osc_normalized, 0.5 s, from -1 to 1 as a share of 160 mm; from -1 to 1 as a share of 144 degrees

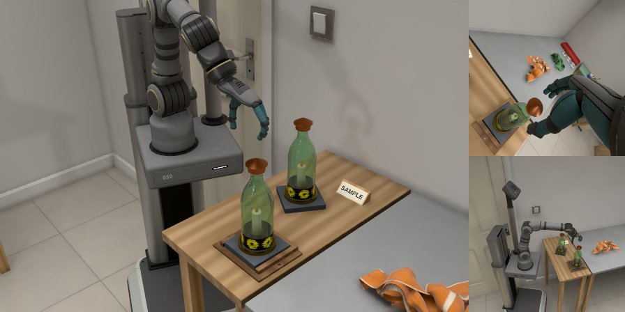R 501 102 305, 0 0 -100, 82 57 0, 61, tips 12 2 104, 20 75 106, 5 77 105. Base. Camera 1392 -170 774, -84 23 -50, 28 96 -4

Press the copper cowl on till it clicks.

[-0.188, -0.048, 0.105, 0.000, 0.000, 0.000, -0.50, 0.000, 0.000, 0.000, 0.000, 0.000, 0.000, 0.000, 0.000, 0.000, 0.000, 0.000, 0.000]
